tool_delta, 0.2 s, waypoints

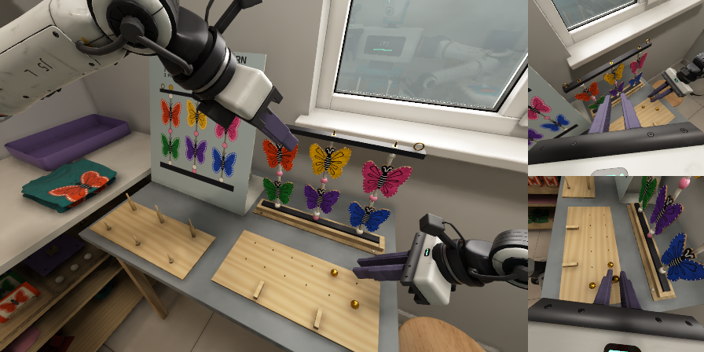R 224 463 265, -47 79 40, 64 -1 77, 17. L 35 180 346, 55 72 43, 62 0 -79, 23. Base. Camera 1252, 0 60 80, 100 0 0

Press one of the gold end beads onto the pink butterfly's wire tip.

R529508468501500498483 L500500500 B500500500
